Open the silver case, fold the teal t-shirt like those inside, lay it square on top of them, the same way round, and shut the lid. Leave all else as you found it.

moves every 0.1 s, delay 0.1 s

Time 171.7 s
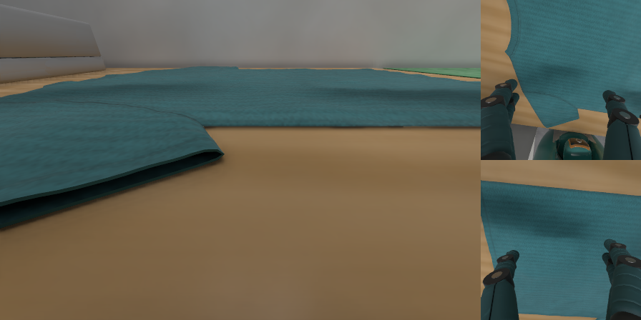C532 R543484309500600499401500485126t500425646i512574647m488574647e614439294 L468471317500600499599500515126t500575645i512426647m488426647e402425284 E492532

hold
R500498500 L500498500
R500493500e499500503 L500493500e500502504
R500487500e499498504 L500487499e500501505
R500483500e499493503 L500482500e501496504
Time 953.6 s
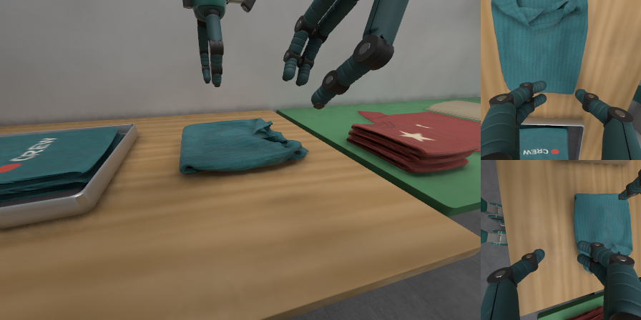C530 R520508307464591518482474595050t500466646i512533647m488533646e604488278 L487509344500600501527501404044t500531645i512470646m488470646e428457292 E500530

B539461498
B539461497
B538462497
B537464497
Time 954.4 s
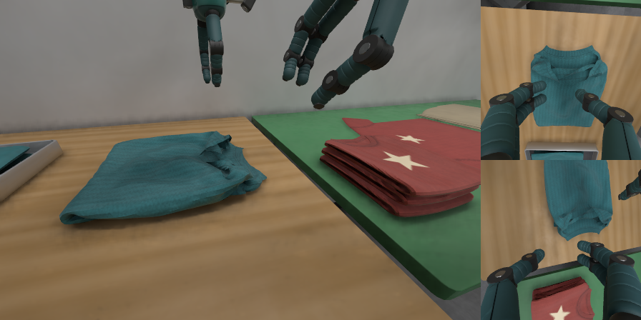C530 R520508307464591518482474595050t500466646i512533647m488533646e606488280 L487509344500600501527501404044t500531645i512470646m488470646e430457294 E500530

B525475498
B522478499
B519482499
B515485499
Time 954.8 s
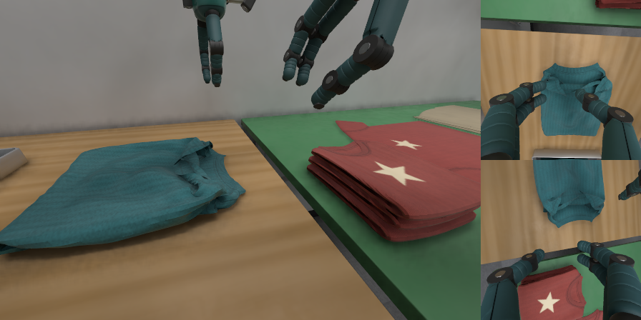C530 R520508307464591518482474595050t500466646i512533647m488533646e606488280 L487509344500600501527501404044t500531645i512470646m488470646e430457294 E500530

B512489499
B508492499
hold
hold
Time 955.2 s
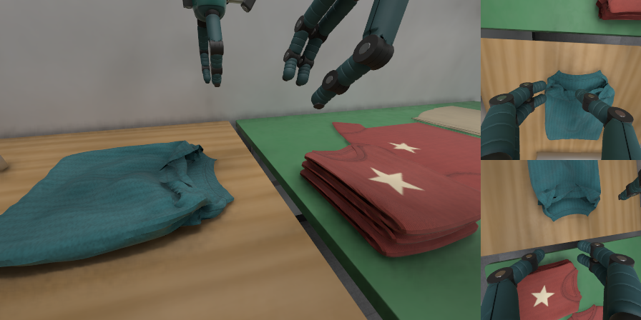C530 R520508307464591518482474595050t500466646i512533647m488533646e606488280 L487509344500600500527500404044t500531645i512470646m488470646e430457294 E500530

hold
hold
hold
hold
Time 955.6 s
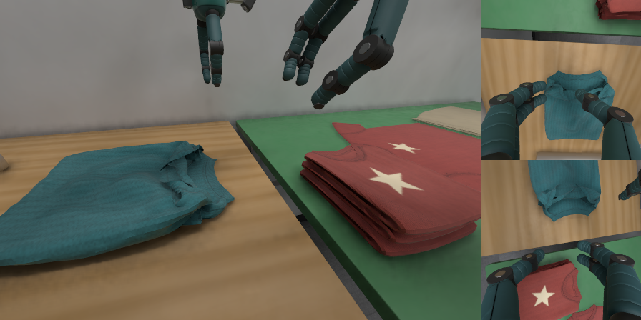C530 R520508307464591518482474595050t500466646i512533647m488533646e606488280 L487509344500600501527501404044t500531645i512470646m488470646e431457294 E500530

hold
hold
R492501497t500498500i500502500m500502500 L495502501499500500500t500502500i500498500m500498500
R485503495500500499500 L490505502
R480505494 L487507503498500499500
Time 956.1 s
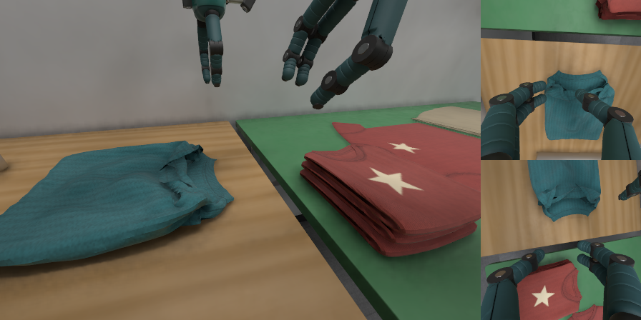C530 R518508306464592518482474595051t500465646i512534647m488534646e603488282 L485510345500600500527500404045t500532645i512469646m488469646e429457294 E500530

R477506493499499499500 L486508503497500499500
R475508492499499498500 L484510503497499499500
R474509492 L484512504497499500500
R474512492499500499500 L484513504497500500500
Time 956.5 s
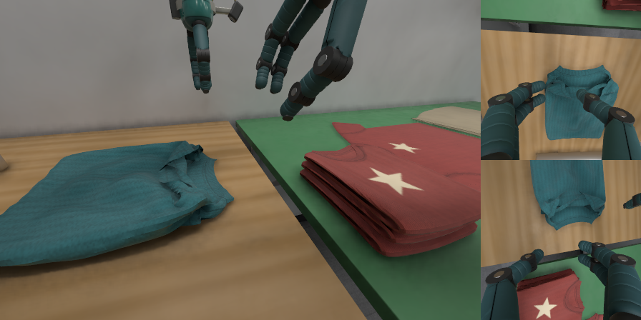C530 R508511303466593517480475595053t500465646i512535646m488535646e594489287 L479513346502600496528496404047t500533645i512468646m488468646e426460294 E500530

R474513492499499498500 L485515503497500499500
R475515492499499498500 L485516504497500499500
R476516493499499498500 L486516504497500499500
R478518493 L488517503496500499500
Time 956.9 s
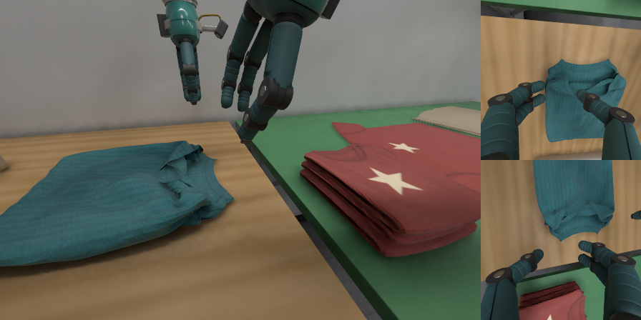C530 R497517300469594515479477595053t500465646i512535646m488535646e583492290 L473520347503600491528491404047t500533645i512468646m488468646e424464294 E500530

R480518493 L489517503
R482519494499500500500 L491517503497500500500
R483520495 L492518503497499500500
R486521496 L494518502
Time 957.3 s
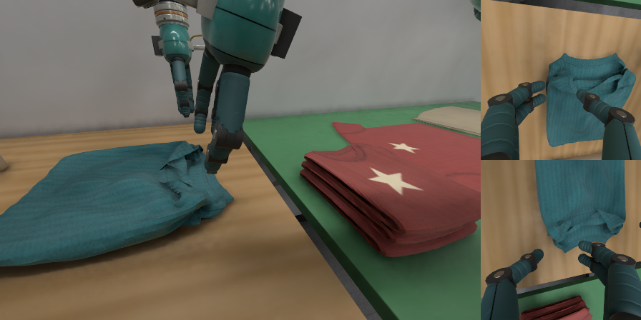C530 R489525297470594514478479595053t500464646i512535646m488535646e576497291 L468527349504599486528486405047t500533645i512468646m488468646e425468294 E500530

R489521497500499499500 L494517502498500499500
R490519497 L496514502
R492516498499500500500 L497512502499500500500
R496509499 L499508501
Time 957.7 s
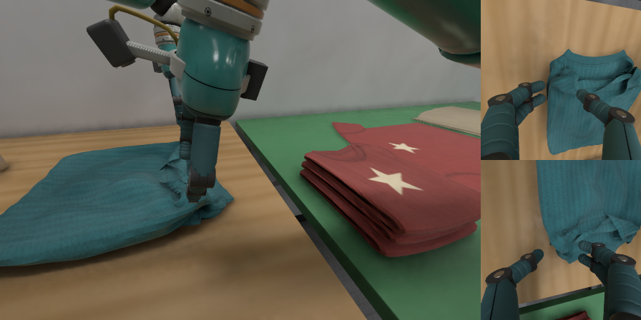C530 R484534295470595513477480595053t500464646i512535646m488535646e572501290 L466534349505599484528483405047t500533645i512468646m488468646e426472294 E500530

L500503500
hold
hold
R499503500 L498502500
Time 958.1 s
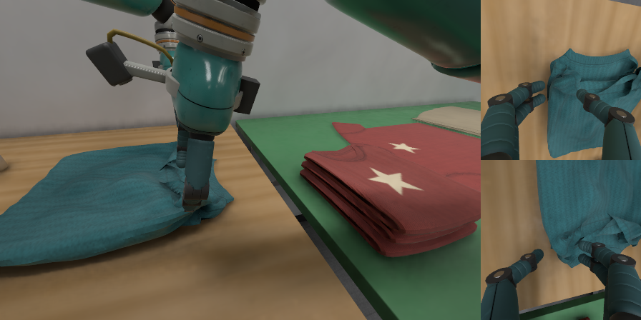C530 R483535295470595513478480595053t500464646i512535646m488535646e572502289 L466535349504599484528483406047t500533645i512468646m488468646e426472294 E500530

R498505499 L497505499
R497507498 L496507499
R497508498 L495507499
R497509499 L495509499
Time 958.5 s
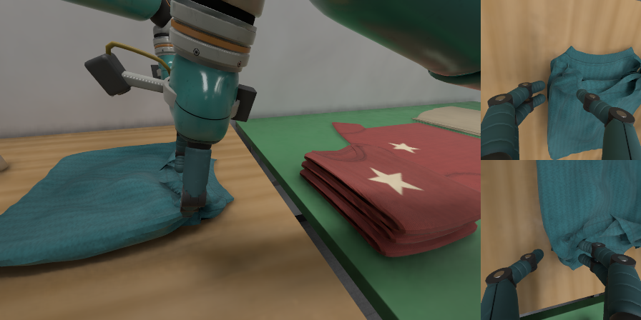C530 R482538295470595513478480595053t500464646i512535646m488535646e572503289 L464538349504599484528483406047t500533645i512468646m488468646e425473294 E500530

R497510499 L496510499
R498511499 L498511499
R499511499 L499511500
R499511500 L500511500
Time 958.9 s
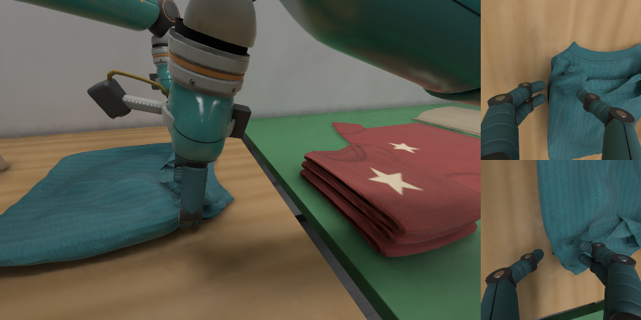C530 R481542294470595513478480595053t500464646i512535646m488535646e571506288 L463542349505599484528483406047t500533645i512468646m488468646e424476293 E500530

R500512500 L500511500
R500511500 L499512500
R500510500 L499512500
R500510500 L500510499
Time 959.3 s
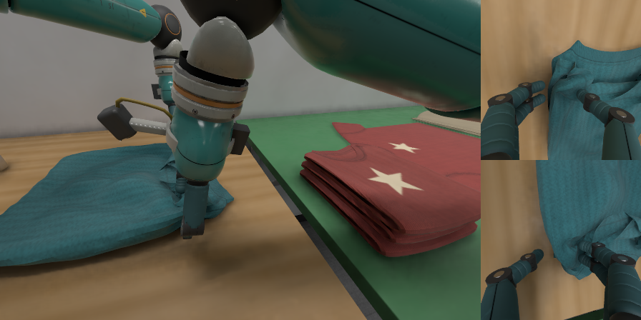C530 R481548294470595513478480595053t500464646i512535646m488535646e572508286 L463548349505599484528483406047t500533645i512468646m488468646e425478293 E500530

R500510500 L500509499
R500508500 L500508500
R500506500 L500507501
R500504500 L500504500
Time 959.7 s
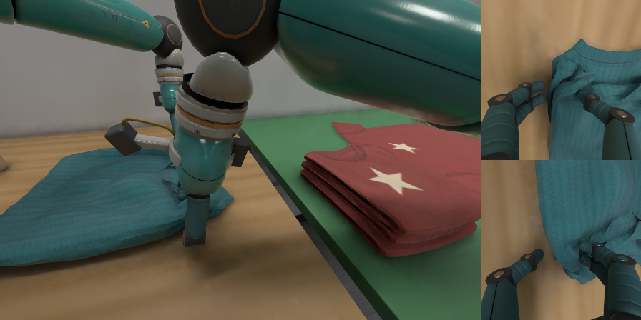C530 R481551294470595513478480595053t500464646i512535646m488535646e572510285 L463551349505599484528483406048t500533645i512468646m488468646e425480293 E500530

L500502500
hold
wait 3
R500501500 L500501500
R500502500 L500502500
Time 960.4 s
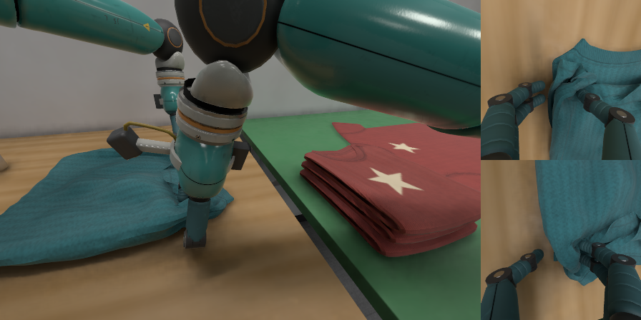C530 R481551294470595513478480595053t500464646i512535646m488535646e572510285 L463551349505599484528483406048t500533645i512468646m488468646e426481293 E500530

R500503500 L500503500
R500503500 L500503500
R500503500 L500502500
R500503500 L500502500
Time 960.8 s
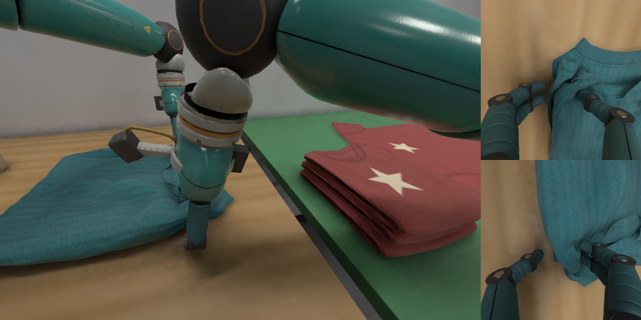C530 R481552294470595513478480595053t500465646i512535646m488535646e572510285 L463552349505599484528483406048t500533645i512468646m488468646e426481293 E500530

R500500500t500499500 L500500500t500500501
hold
hold
hold
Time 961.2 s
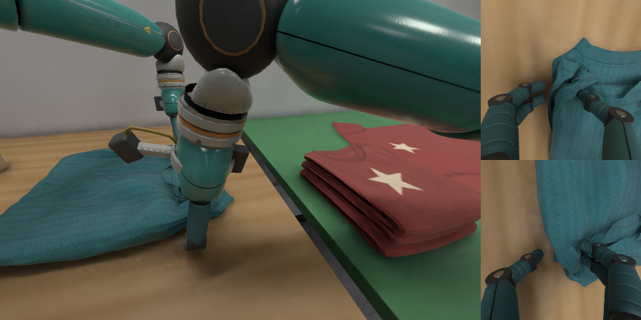C530 R481552294470595513478480595054t500464646i512535646m488535646e572510285 L463552349505599484528483406048t500534646i512468646m488468646e426481293 E500530

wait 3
Rt500505500i500495500m500495500 Lt500494499i500504500m500505500
R500501501500500499500
R499501502499499499500t500505500i500495500m500495500 L500501500501500500500t500494499i500504500
R499501502498499499500t500505500i500495500m500495500 L500501499502500500500t500495500i500504500m500505500
R499500502498500499500t500505500i500495500m500495500 Lt500495500i500504500m500505500
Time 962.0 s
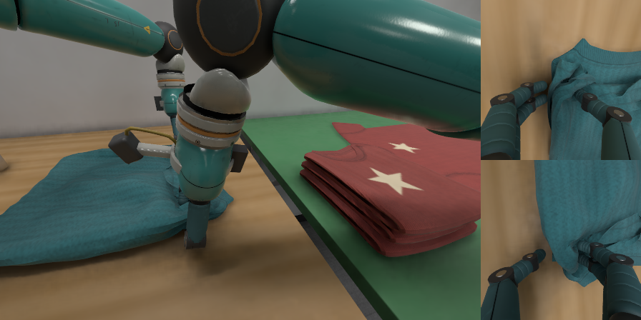C530 R481552295471595511477481595044t500469646i512531647m488530646e571510285 L463552348505599485528484405038t500528645i512473646m488473646e424481293 E500530

R499501501499500498500t500505500i500495500m500495500 L500502500502500500500t500495500i500504500
R499501502499499498500t500505500i500495500m500495500 L500502500t500495500i500504500m500505500
R499501502498499499500t500505500i500495500m500495500 L500502499501500501500t500494499i500504500m500505500
R500501501498500499500t500505500i500495500m500495500 L500502500501501501500i500504500
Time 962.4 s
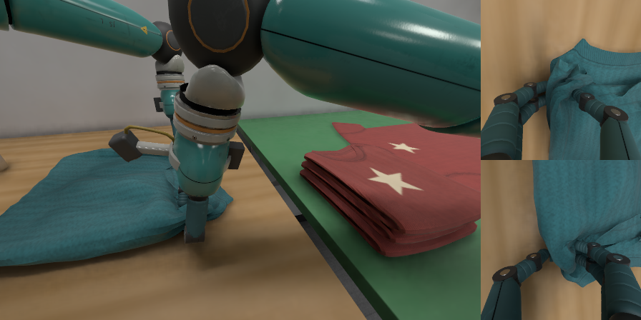C530 R481552296473596510476484596034t500476646i512527647m488526647e570509286 L463553348504599487528486405029t500524646i512477646m488479646e423481293 E500530

R500502501498500499500t500505500i500495500m500495500 L500502500502501501500t500494499i500504500m500505500
R499502502498499498500t500505500i500494500m500495500 L499501500502500500500t500499500i500504500m500505500
R499502502498499498500t500505500i500494500m500494500 L499502500502500500500i500504500m500505500
R500503501t500505500i500494500 Li500504500m500505500
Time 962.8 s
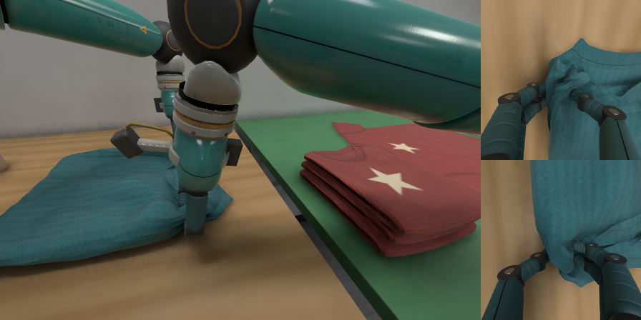C530 R480552297475596508475486596025t500481646i512523647m488523647e568508287 L463553348504599489527488405024t500524646i512481646m488483647e422481292 E500530

R500503501498500499500t500505500i500493499m500494500 L500502500i500504501m500505500
R500503501498500498500t500506500i500493499m500494500 Lt500499500i500504501m500506500
R500502501498499498500t500506500i500493499m500494500 Li500505500m500506500
R500502501498499498500t500506499i500493499m500493499 Li500507499m500507499
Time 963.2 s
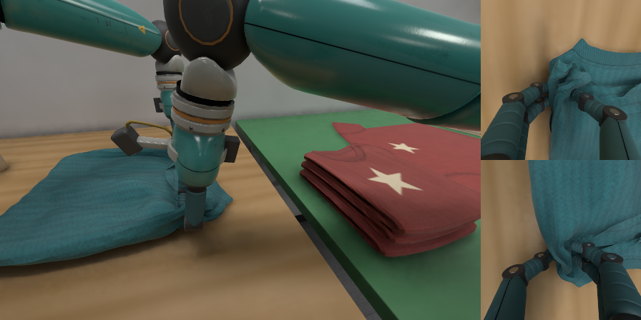C530 R480552297476597506475487596018t500486646i512521647m488520647e567508287 L463553348503599489527489404022t500524646i512484647m488487647e422481292 E500530

R500503500t500506499i500493499m500493499 L500501500i500507499m500507499
R500503499t500506499i500493499m500493499 Lm500507499
R500502498t500506499i500498499m500498499 Li500506499m500507499
Rt500506499 Li500506499m500507499
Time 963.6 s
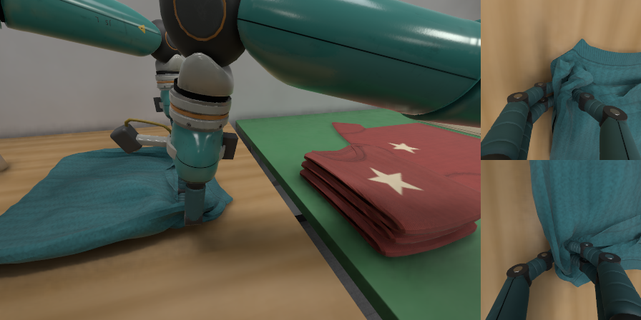C530 R480552298477597506474488596011t500490646i512518648m488518647e567507288 L463553348503599489527489404018t500525646i512490647m488492647e422481292 E500530

R500502499t500506499 Lm500507499
R500502499499500500500t500506499m500498499 Li500505500
Rt500506499i500498499m500499499 Li500505500
Rt500509495i500491497m500491497 Li500506499
